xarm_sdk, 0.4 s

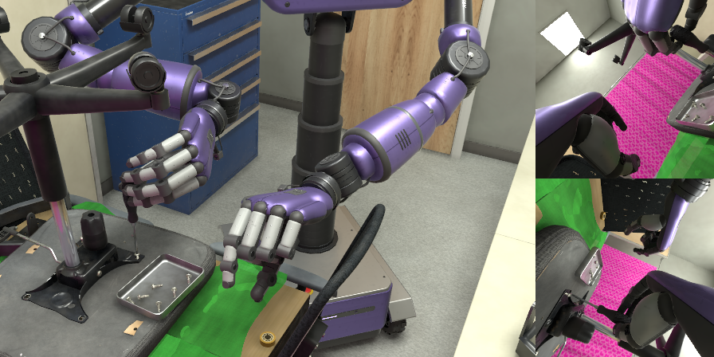R 537 -651 918, 19 -95 -25, 98 18 6, 26, tips 27 55 218, 36 107 219, 8 107 218, -21 102 213, -48 106 191. L 812 -475 846, 55 -51 -66, -27 64 -72, 45, tips 27 -33 218, 27 -132 220, 11 -76 130, -17 -70 116, -37 -68 104. Camera 1647 -705 1605, -81 26 -52, 29 96 2
right.set_servo_cartesian([537.3, -650.6, 918.5, 167.1, 75.3, 88.0])
right.set_gripper_position(130)
right.move_thumb(27.3, 55.3, 217.8)
right.move_index(36.3, 107.0, 219.1)
right.move_middle(7.6, 107.4, 218.4)
right.move_ring(-21.4, 102.2, 212.8)
right.move_little(-47.8, 105.6, 191.4)
left.set_servo_cartesian([811.6, -474.7, 846.1, -132.4, 12.5, -143.9])
left.set_gripper_position(226)
left.move_thumb(26.6, -32.8, 217.9)
left.move_index(26.7, -131.5, 219.7)
left.move_middle(10.6, -75.9, 129.7)
left.move_ring(-17.4, -70.5, 115.7)
left.move_little(-37.0, -67.8, 104.3)

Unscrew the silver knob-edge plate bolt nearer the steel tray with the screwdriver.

right.set_servo_cartesian([532.4, -650.2, 918.2, 166.9, 75.3, 87.8])
right.set_gripper_position(55)
right.move_thumb(29.3, 83.3, 209.8)
right.move_index(35.3, 87.4, 212.4)
right.move_middle(8.0, 100.2, 215.4)
right.move_ring(-21.4, 102.3, 212.8)
left.set_servo_cartesian([811.5, -474.5, 845.9, -132.4, 12.5, -143.9])
left.move_thumb(26.6, -32.7, 217.8)
left.move_index(26.5, -131.1, 219.6)
left.move_middle(10.6, -75.9, 129.3)
left.move_ring(-17.6, -71.2, 115.3)
left.move_little(-36.7, -68.3, 103.9)
